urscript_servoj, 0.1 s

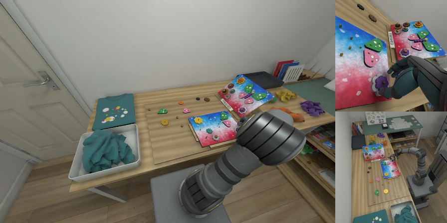R joints 78 14 11 114 39 25 -63, 291 -387 69, 0 0 -100, 80 -60 0, 38, tips 12 13 104, 18 64 105, 3 64 105. Torso joints 449. Base. Camera 17 138 622, 67 -17 -72, -25 -97 0
servoj([1.3624, 0.2359, 0.2002, 1.9852, 0.6773, 0.4427, -1.0915])
rq_move(134)
set_thumb([0.012, 0.013, 0.104])
set_index([0.018, 0.064, 0.105])
set_middle([0.003, 0.064, 0.105])
set_torso([0.449])
set_base([0.000, 0.000, 0.0000])

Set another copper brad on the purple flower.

servoj([1.3580, 0.2340, 0.1962, 1.9801, 0.6679, 0.4496, -1.0804])
rq_move(136)
set_thumb([0.012, 0.014, 0.104])
set_middle([0.004, 0.065, 0.105])
